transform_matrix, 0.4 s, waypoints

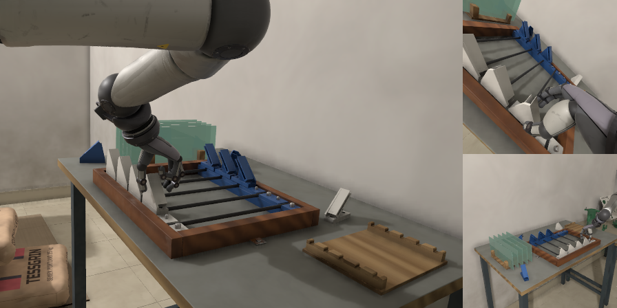R 494 -55 878, 2 17 -99, 93 -35 -5, 38, tips 12 14 104, 20 65 105, 5 65 105, -8 34 55. Base. Camera -49 -555 1113, 83 51 -22, 54 -84 7
matrix: 0.355 0.935 0.015 0.494 0.921 -0.352 0.167 -0.055 0.162 -0.046 -0.986 0.878; gripper: 0.038; thumb: 0.012 0.014 0.104; index: 0.020 0.065 0.105; middle: 0.005 0.065 0.105; ring: -0.008 0.034 0.055
base: 0.000 0.000 0.000

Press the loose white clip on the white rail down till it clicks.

matrix: 0.356 0.930 0.093 0.492 0.881 -0.368 0.297 -0.063 0.310 -0.024 -0.950 0.882; thumb: 0.013 0.015 0.104; index: 0.020 0.064 0.106
base: 0.000 0.000 0.001
